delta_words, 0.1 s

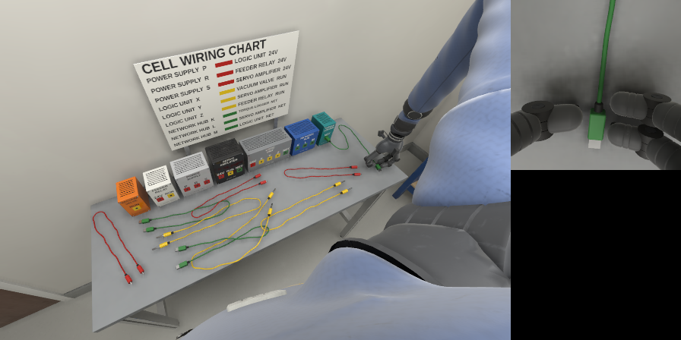R 587 819 671, 0 100 -1, 99 1 17, 22, tips 0 -23 159, 15 22 160, -15 21 160. Base. Head -26 52. Camera 828, 0 79 62, 100 0 0

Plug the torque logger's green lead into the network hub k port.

R down 8 tipaway 0 close 1t500500500i500500500m500500500 B500500500 E500500
